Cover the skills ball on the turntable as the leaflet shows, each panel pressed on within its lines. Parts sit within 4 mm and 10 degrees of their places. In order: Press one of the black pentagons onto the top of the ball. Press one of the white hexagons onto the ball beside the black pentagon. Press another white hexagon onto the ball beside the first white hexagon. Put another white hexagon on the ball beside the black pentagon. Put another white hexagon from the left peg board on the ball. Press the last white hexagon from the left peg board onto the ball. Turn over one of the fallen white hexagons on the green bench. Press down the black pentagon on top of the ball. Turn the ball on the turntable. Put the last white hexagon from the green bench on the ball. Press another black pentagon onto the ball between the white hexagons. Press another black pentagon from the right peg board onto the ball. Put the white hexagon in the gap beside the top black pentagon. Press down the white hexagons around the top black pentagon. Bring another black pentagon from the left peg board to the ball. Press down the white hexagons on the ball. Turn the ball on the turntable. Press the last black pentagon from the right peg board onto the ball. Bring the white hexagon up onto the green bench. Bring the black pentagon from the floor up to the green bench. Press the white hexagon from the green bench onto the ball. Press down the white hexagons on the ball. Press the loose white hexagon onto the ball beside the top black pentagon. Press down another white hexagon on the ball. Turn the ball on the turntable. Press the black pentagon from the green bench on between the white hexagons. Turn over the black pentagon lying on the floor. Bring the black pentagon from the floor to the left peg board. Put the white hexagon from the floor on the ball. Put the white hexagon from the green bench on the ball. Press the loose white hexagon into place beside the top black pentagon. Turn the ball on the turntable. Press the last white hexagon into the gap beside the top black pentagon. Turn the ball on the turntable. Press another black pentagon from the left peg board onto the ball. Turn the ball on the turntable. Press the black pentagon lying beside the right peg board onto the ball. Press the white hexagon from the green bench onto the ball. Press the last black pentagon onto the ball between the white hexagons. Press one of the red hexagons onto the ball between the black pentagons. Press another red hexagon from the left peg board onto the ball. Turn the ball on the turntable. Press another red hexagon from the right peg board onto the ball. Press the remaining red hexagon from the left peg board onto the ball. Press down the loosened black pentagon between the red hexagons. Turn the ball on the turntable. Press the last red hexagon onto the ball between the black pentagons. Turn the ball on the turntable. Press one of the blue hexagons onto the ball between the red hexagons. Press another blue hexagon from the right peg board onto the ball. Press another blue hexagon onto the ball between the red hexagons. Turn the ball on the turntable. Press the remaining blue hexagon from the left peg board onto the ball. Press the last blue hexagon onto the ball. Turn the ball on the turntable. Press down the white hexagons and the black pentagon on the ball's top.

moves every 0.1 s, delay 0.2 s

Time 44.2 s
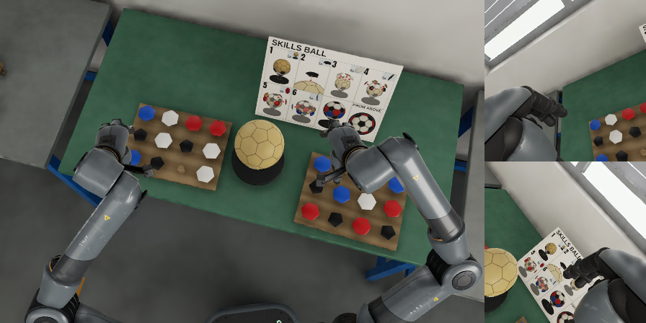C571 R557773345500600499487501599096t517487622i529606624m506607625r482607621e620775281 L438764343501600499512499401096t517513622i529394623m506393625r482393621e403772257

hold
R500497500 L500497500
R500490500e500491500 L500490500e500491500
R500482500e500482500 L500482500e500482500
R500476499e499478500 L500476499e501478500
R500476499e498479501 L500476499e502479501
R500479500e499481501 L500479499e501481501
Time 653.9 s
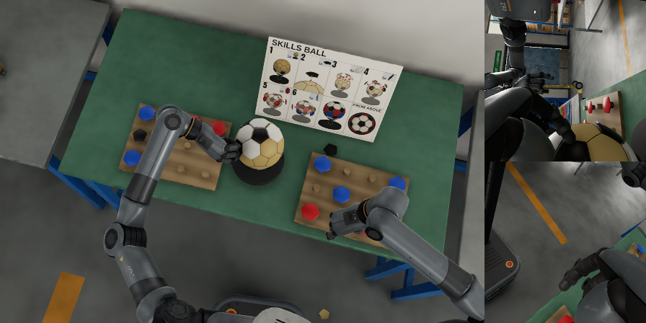C571 R574835312517598503402517488040t517508624i527585625m506544575r487540567e645790249 L499837373571566525452520585013t517475624i525436624m506456571r487459563e426823303

hold
L506503502
hold
hold
R502501501
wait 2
L504502501
L501501501
L500500500
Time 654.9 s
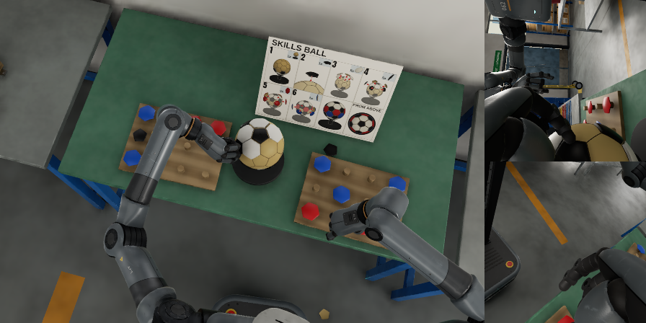C571 R574835311517598503402518488040t517508624i527585625m506544575r487540567e645790248 L499837373571566525452520585013t517475624i525436624m506456572r487459563e426823303

L500500500
L500500500
L500499500
R500500501 L499500500
hold
R499500500
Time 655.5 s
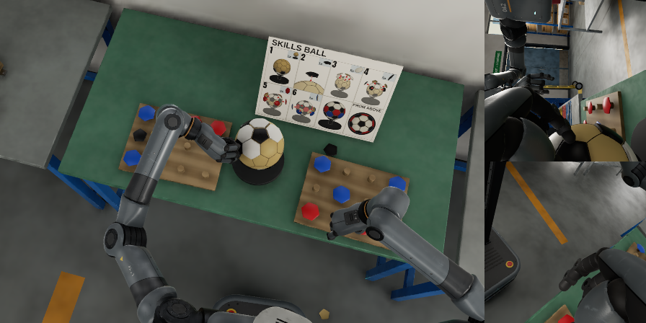C571 R575836312517598503402517488040t517508624i527585625m506544575r487540567e645790248 L499837373571566525452520585013t517475624i525436625m506456572r487459563e426823303

hold
hold
L499499499
hold
R501500499
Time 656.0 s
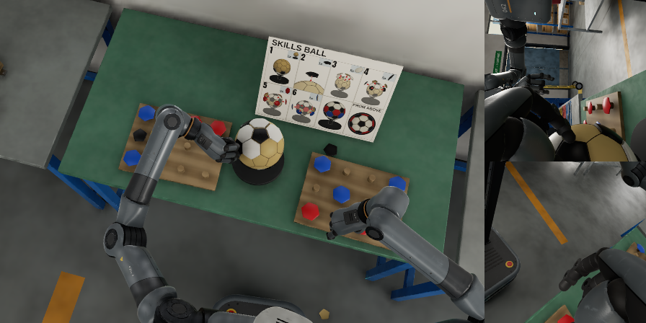C571 R574836312517598503402517488040t517508624i527585625m506544575r487540567e645790249 L498837373571566525452520585013t516475624i525435625m506456572r487459563e426823303

Lt501499500i500502500
Lt500499500i500501500
Li500498500m500500503r500501503
Lt500499500
Lt500499500
L499499499r500500501
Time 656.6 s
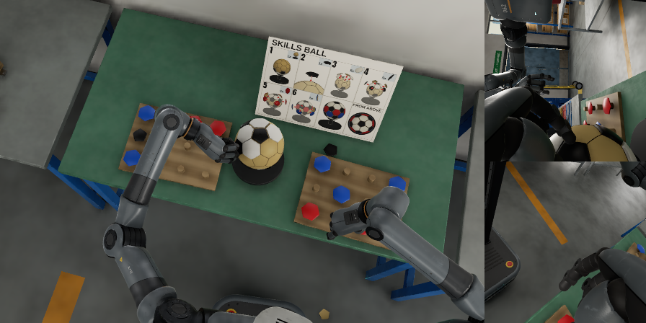C571 R575836312517598503402517488040t517508624i527585625m506544575r487540567e645790248 L498837373571566525452520585010t517474624i525437624m506456572r487459564e425823303

L497498499
L494497498
L492496496
L488495494499499500500
L481494490498497501500
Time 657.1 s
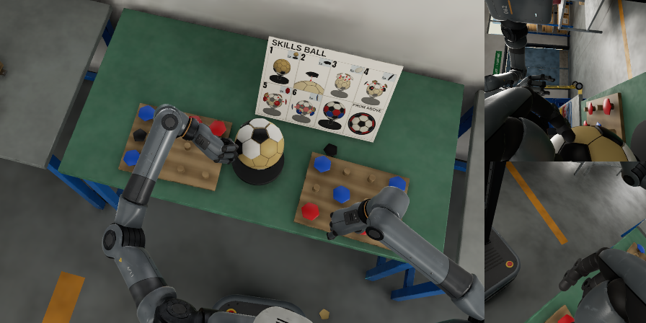C571 R575836312517598503402517488040t517508624i527585625m506544575r487540567e645790248 L497836373571566525452520585011t517473624i525435624m506456575r487460566e425823302

L474494485497494502500t500505500i500495500
L467497477494490504500t500510500i501490500
L462501471491486506500t500515500i501485501
L459506465489483506500t500516500i501485501e460489450
L458512462488482506500e462484444
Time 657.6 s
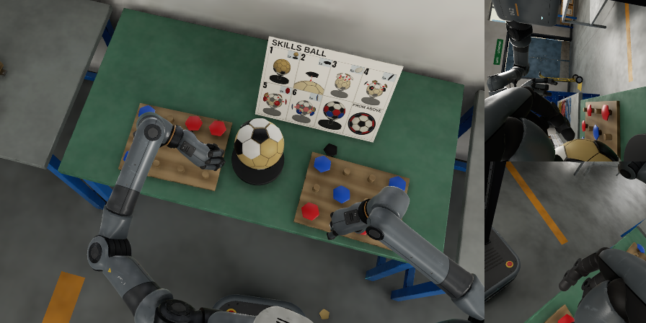C571 R575836312517599503402517488040t517508624i527585625m506544575r487540567e645790248 L484834366566570528443522579017t517477624i526430624m506456575r487460566e414823293

L460517460489483506500
L462520460489484506500
L463524461489485506500
L464526462490485506500
L466529462490485506500
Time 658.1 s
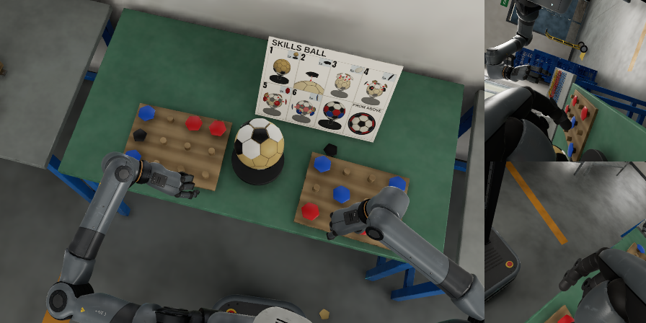C571 R574836312517599503402517488040t517508624i527585625m506544575r487540567e645790248 L461841345547583531418527550040t517492624i527416625m506456575r487460566e396815262

L467531461490485506500
L467533462490485506500e503495452
L468535463489484506500e505493457
L470538465489484507500e507495461
L472540466489484507500e508495465
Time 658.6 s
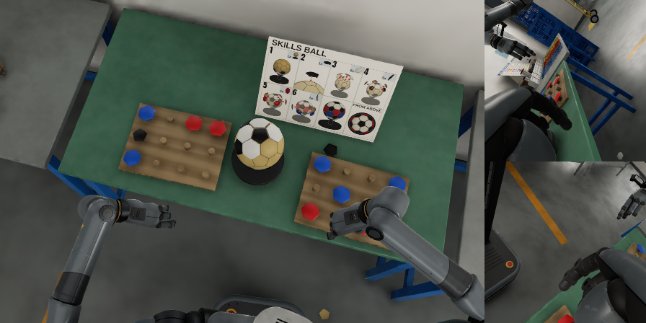C571 R575836312517598503402517488040t517508624i527585625m506544575r487540567e645790248 L442858324528592526405524519040t517493624i527416625m506456575r487460566e394811233

L473542468489483507500
L476543471489482507500e511505474
L481541476489482507500e509506482
L487538482490484507500
L491533489493488506500
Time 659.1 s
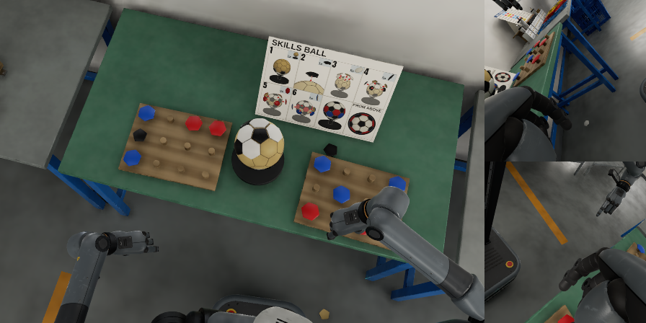C571 R575836312517598503402517488040t517508624i527585625m506544575r487540567e645790248 L426880306510599512402512483040t517493624i527416625m506456575r487460566e398811215

L494527494495492504500
L497519497497496502500
L500512498499498501500
L500505500
hold
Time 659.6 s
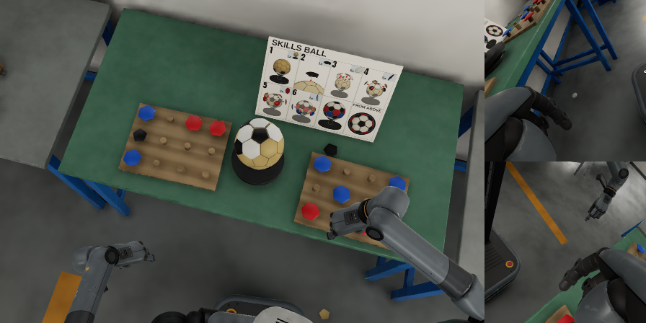C571 R575836312517598503402517488040t517508624i527585625m506544575r487540567e645790248 L421897300500600500407500463040t517493624i527416625m506456575r487460566e399812214

hold
R503503498499502501500
R507507495498505502500
R513512490497508503500
R518517486496511503500
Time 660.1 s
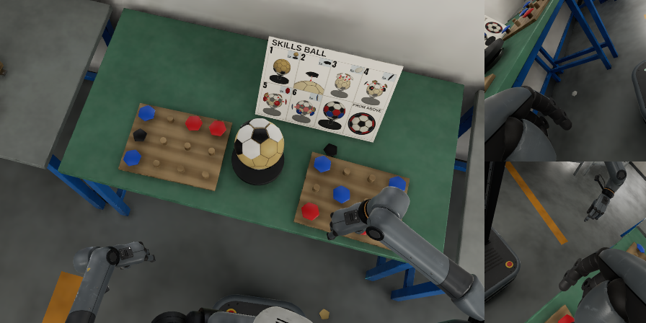C571 R575836311517599502402517489040t517508624i527585625m506544575r487540567e645790248 L421899300500600500408500462040t517493624i527416625m506456575r487460566e399812214

R524524482496512504500
R528530478495513505500
R531536474495513505500
R532540473495513504500
R532542472495513504500
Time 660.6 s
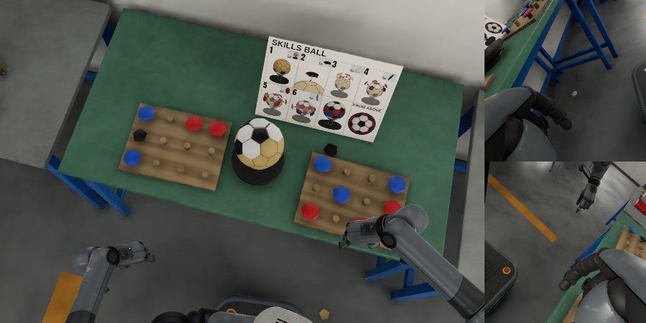C571 R586848303509599491401510509040t517508624i527585625m506544575r487540567e644774232 L421899299500600500408500462040t517493624i527416625m506456575r487460566e399812214

R532544472495513504500
R530545472496512504500
R527546472496511504500
R524548472495511503500
R522550473495511503500
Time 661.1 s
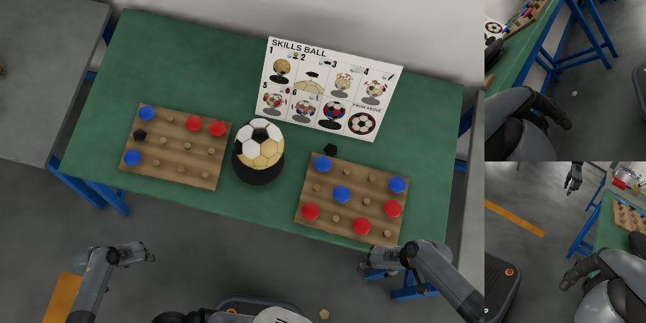C571 R602871287497598482405503533040t517508624i527585625m506544575r487540567e640763228 L421899300500600500408500462040t517493624i527416625m506456575r487460566e399812214

R518552474496511504500
R514552475496512504500
R509549479496511503500
R504543482497509502500
R500535486498506501500
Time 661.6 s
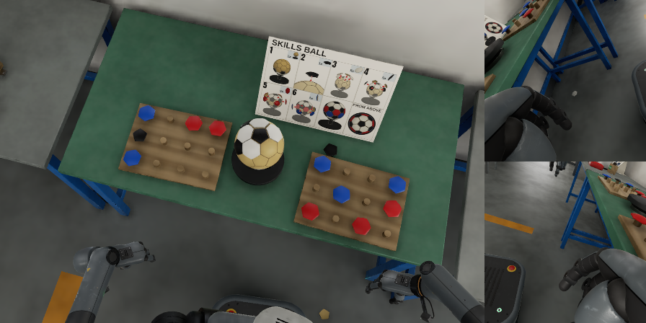C571 R613899272484596475415499552040t517508624i527585625m506544575r487540567e645780227 L421899300500600500408500462040t517493624i527416625m506456575r487460566e399812214

R498529490498504500500
R498521494499502500500
R498513496
R499506498
hold
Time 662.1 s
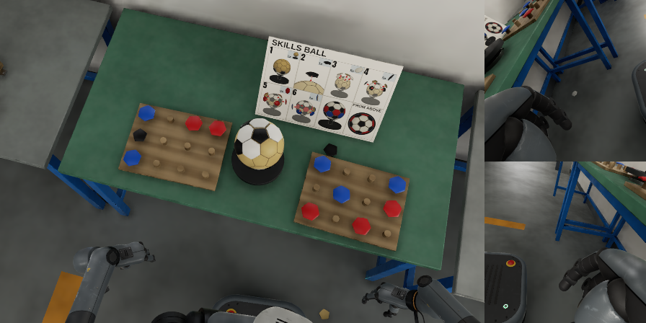C571 R613917265479594473421500561040t517508624i527585625m506544575r487540567e646796225 L421899300500600500408500462040t517493624i527416625m506456575r487460566e399812214

hold
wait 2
R500500500 L500501500
R500503500 L500503500
R500506500e500505502 L500506500e500505500
R500509500e500508503 L500509500e500509499
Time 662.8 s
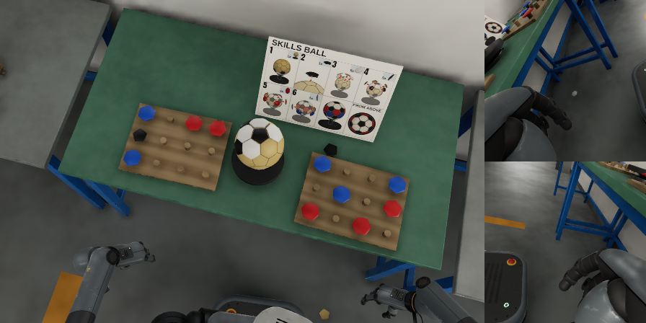C571 R613919264479594473421500561040t517508624i527585625m506544575r487540567e646797224 L421899300500600500408500462040t517493624i527416625m506456575r487460566e399812214

R500512501e500512501 L500513500e500513499
R500515500e500516500 L500516500e500515500
R500519500e500519500 L500518500e500517500
R500522500e500522500 L500521500e500519501
R499521500e500521500 L500522500e500519501
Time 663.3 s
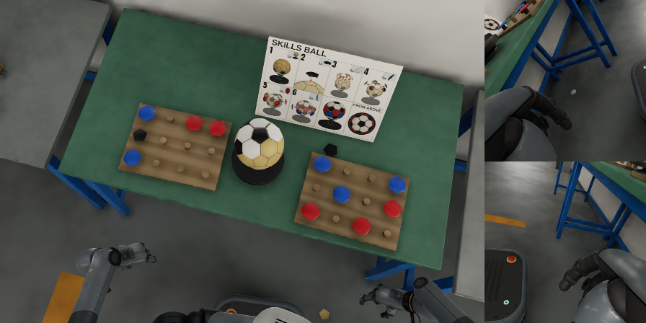C571 R613925264479594473421500561040t517508624i527585625m506544575r487540567e646803225 L421905300500600500408500462040t517493624i527416625m506456575r487460566e399818214

R499518500e500518500 L500519500e500518500
R500517500e500517500 L500517500e500517499
R500517500e500517500 L500517500e500517499
R500518500e500518500 L500517500e500518500
R500518500e500518500 L500517500e500518499
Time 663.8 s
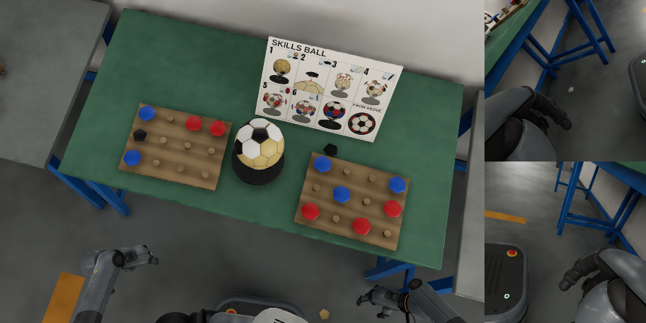C571 R613936264479594473421500561040t517508624i527585625m506544575r487540567e646814225 L421916299500600500408500462040t517493624i527416625m506456575r487460566e399828214

R500518500e500518500 L500518500e500519499
R500519500e500519500 L500520500e500520500
R500520500e500521500 L500521500e500520500
R500520500e500520500 L500519500e500519500
R500519500e500519500 L500518500e500518500
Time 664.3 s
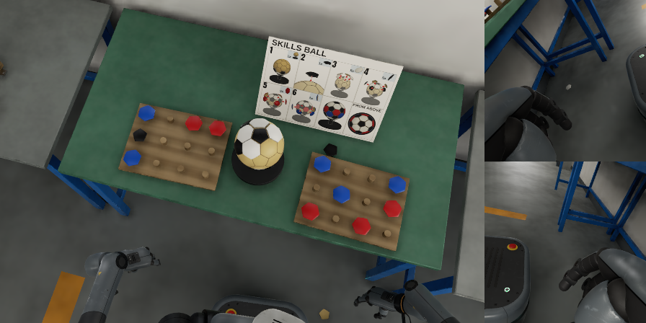C571 R613946264479594473421500561040t517508624i527585625m506544575r487540567e646824225 L421926299500600500408500462040t517493624i527416625m506456575r487460566e399839214

R500518500e500518500 L500518500e500518500
R500518500e500518500 L500519500e500519500
R500519500e500519500 L500519500e500519500
R500519500e500519500 L500519500e500519500
R500519500e500519500 L500519500e500519500
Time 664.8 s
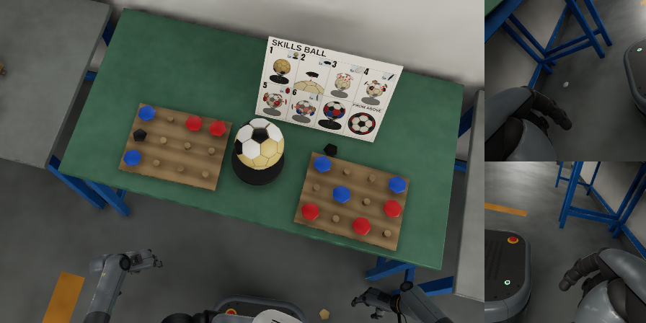C571 R613957264479594473421500561040t517508624i527585625m506544575r487540567e646835225 L421937299500600500408500462040t517493624i527416625m506456575r487460566e399849214

R500517500e500517500 L500517500e500518499
R500517500e500517500 L500517500e500518499
R500519500e500519500 L500519500e500519500
R500520500e500520500 L500520500e500519500
R500519500e500519500 L500519500e500519500
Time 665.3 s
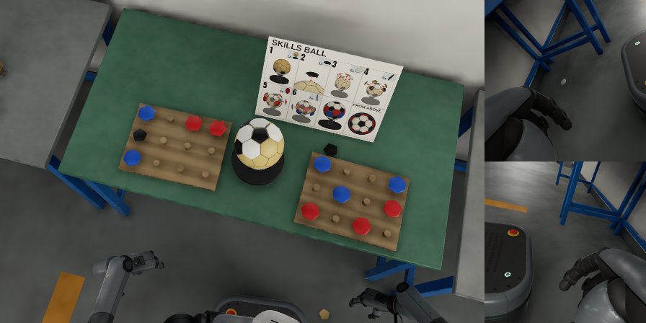C571 R613967264479594473421500561040t517508624i527585625m506544575r487540567e646845225 L421947300500600500408500462040t517493624i527416625m506456575r487460566e399860214

R500519500e500519500 L500519500e500519500
R500519500e500519500 L500519500e500519500
R500519500e500519500 L500519500e500519500
R500519500e500519500 L500519500e500519500
R500519500e500519500 L500519500e500519500
